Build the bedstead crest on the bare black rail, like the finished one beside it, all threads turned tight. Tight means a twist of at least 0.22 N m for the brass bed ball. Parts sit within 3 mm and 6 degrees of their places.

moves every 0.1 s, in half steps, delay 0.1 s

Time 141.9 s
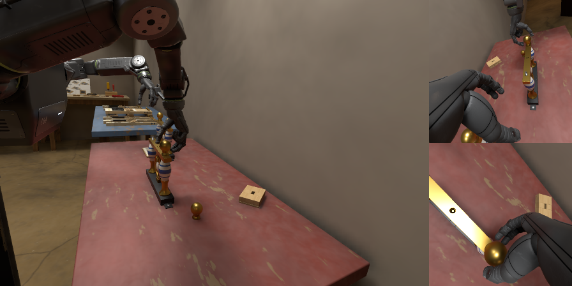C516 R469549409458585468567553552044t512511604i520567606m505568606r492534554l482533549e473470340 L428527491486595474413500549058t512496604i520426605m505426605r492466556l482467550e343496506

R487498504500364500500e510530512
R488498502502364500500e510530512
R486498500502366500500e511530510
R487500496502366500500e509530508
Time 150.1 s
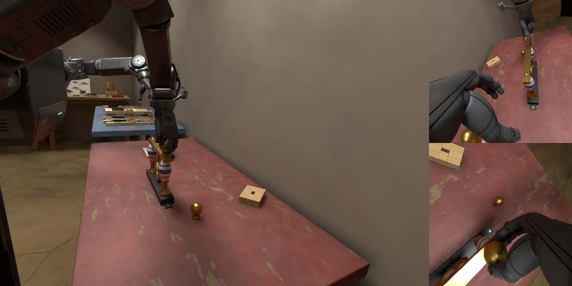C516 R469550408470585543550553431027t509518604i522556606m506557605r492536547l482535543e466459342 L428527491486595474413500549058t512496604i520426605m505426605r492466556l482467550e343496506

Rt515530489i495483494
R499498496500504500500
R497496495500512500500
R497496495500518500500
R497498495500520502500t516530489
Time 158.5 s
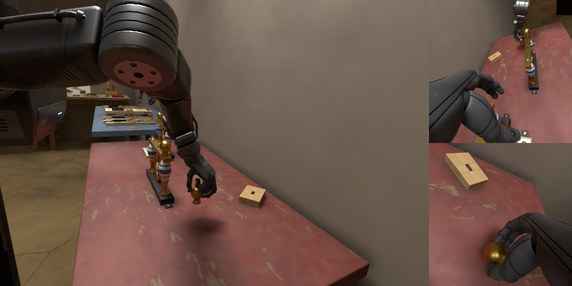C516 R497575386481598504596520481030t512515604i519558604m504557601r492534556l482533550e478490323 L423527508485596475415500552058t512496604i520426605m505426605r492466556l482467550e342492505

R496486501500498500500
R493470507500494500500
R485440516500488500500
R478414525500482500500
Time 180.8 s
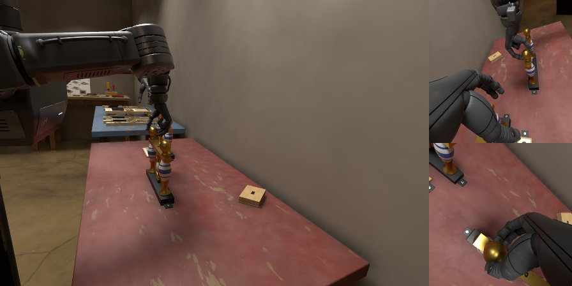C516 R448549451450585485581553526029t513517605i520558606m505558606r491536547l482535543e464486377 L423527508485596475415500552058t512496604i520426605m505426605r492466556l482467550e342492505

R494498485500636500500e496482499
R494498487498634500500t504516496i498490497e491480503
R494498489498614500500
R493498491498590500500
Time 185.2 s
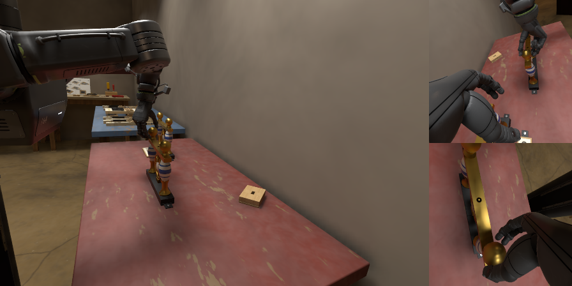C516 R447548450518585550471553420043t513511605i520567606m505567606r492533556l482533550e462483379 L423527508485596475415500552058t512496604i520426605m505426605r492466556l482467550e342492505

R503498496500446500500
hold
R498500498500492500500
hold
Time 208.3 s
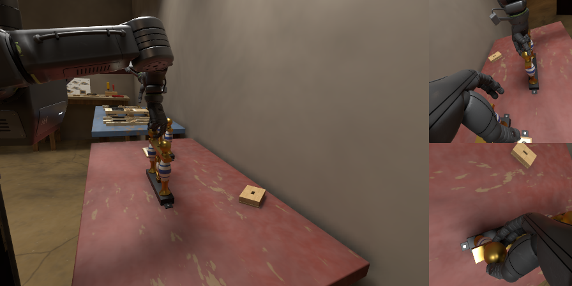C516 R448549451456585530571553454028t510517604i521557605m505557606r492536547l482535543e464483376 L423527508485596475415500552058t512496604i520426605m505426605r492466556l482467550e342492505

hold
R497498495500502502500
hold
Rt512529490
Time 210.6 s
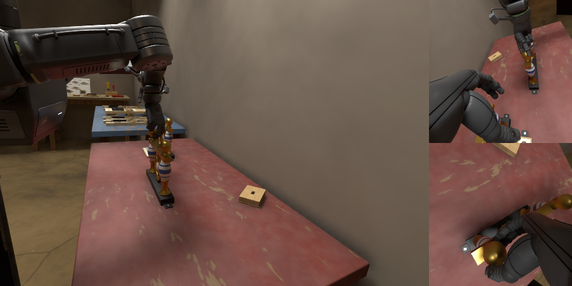C516 R448549450462585536562553442037t511512604i521562606m505562606r492536548l482535543e464482376 L423527508485596475415500552058t512496604i520426605m505426605r492466556l482467550e342492505

Ri500505500r500499503l500499502
Rr500500502l500500501
Rr500500502l500500501
Rr500499502
Rt501501500r500500502l501500501
Rr500500502l501500501
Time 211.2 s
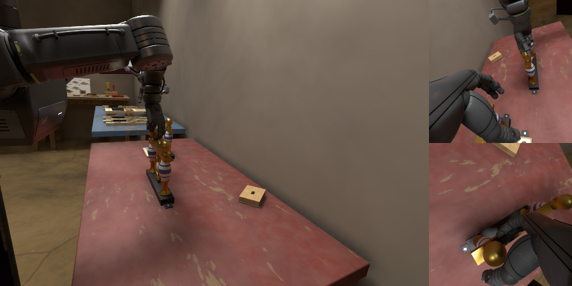C516 R448549450462585536562553442052t512507604i520572605m505572605r492533554l482534548e464482376 L423527508485596475415500552058t512496604i520426605m505426605r492466556l482467550e342492505

Rl500500501
R499492496l500500501
R499480496l500500501
R499458496e492472497
R499432492e485448491
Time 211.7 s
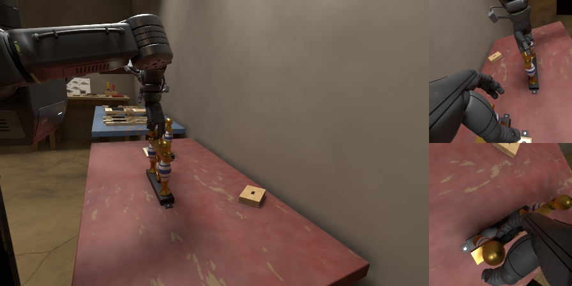C516 R448547450462585536562553442052t513507604i520572605m505572605r492534555l482534549e464482376 L423527508485596475415500552058t512496604i520426605m505426605r492466556l482467550e342492505

R501410480e481424481
R502396466e478410464
R504398442e485410445
R505414418l500499501e490414423
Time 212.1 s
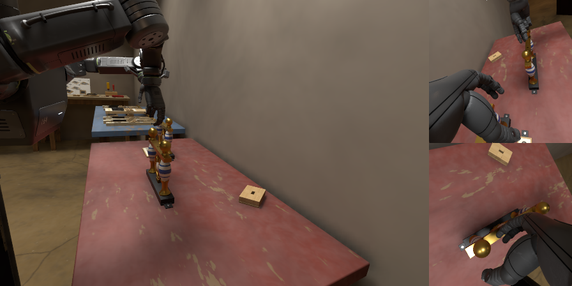C516 R448533447462585537562553442052t513507604i520572605m505572605r492534555l482534549e462470372 L423527508485596475415500552058t512496604i520426605m505426605r492466556l482467550e342492505

R509440398e489418409
R510468390e483424406
R509488396e480436416
R507496408e484454426
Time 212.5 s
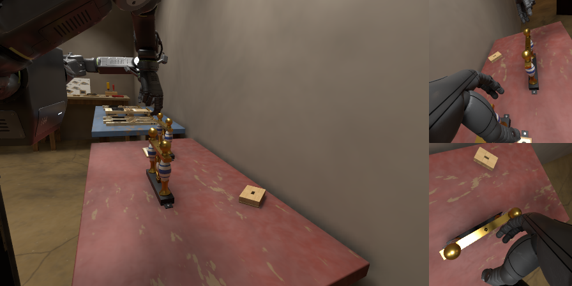C516 R450523431462585537562553442052t513507604i520572605m505572605r492534555l482533550e459455357 L423527508485596475415500552058t512496604i520426605m505426605r492466556l482467550e342492505

R506500426e491472442
R506500442
R503500460
hold
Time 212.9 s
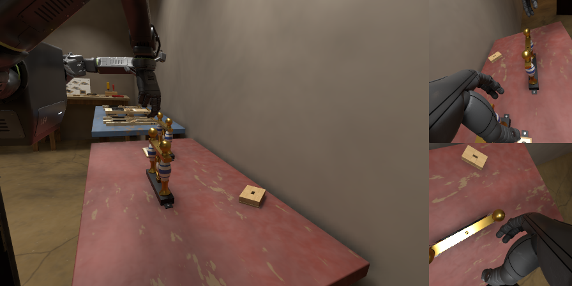C516 R451523419462585537562553442052t513507604i520572605m505572605r492534555l482533550e457449346 L422527508485596475415500552058t512496604i520426605m505426605r492466556l482467550e342492505

hold
hold
hold
hold
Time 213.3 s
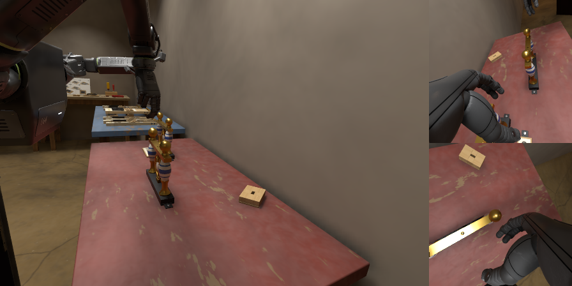C516 R451523417462585536562553442052t513507604i520572605m505572605r492534555l482533550e458449343 L423527508485596475415500552058t512496604i520426605m505426605r492466556l482467550e342492505

hold
hold
hold
hold
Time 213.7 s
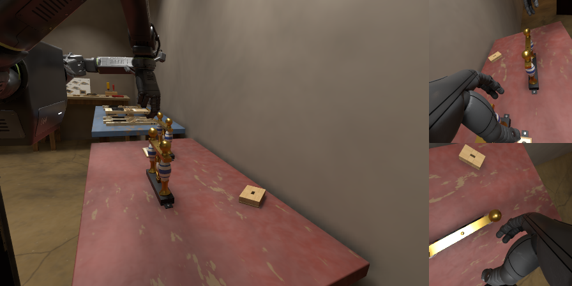C516 R451523417462585536562553442052t513507604i520572605m505572605r492534555l482533550e458449344 L423527508485596475415500552058t512496604i520426605m505426605r492466556l482467550e342492505

hold
hold
hold
hold
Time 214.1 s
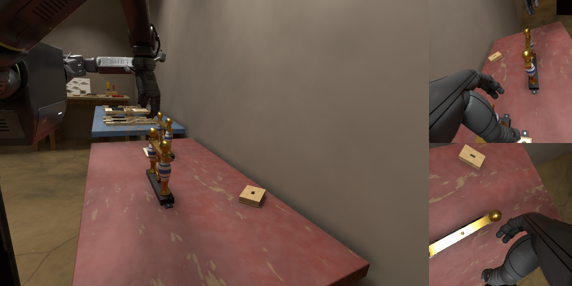C516 R451523417462585536562553442052t513507604i520572605m505572605r492534555l482533550e458449344 L423527508485596475415500552058t512496604i520426605m505426605r492466556l482467550e342492505

done
